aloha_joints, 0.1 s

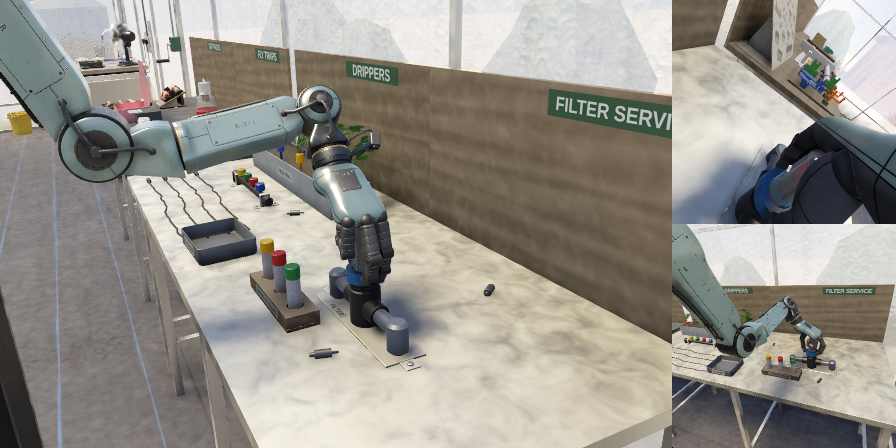R joints -35 19 80 -37 -95 81, 585 211 106, -1 0 -100, 64 -77 -1, 50, tips 19 21 148, 30 90 150, 7 90 150, -14 48 73. Torso joints 832. Base. Camera 811 -627 500, -29 89 -35, 96 29 -5
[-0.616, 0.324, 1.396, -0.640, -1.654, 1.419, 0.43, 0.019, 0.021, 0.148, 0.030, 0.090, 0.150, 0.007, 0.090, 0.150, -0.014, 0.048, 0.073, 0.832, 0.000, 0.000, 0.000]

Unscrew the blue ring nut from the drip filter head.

[-0.579, 0.220, 1.543, -0.567, -1.468, 1.096, 0.31, 0.021, 0.048, 0.143, 0.029, 0.076, 0.148, 0.007, 0.076, 0.146, -0.014, 0.050, 0.070, 0.832, 0.000, 0.000, 0.000]
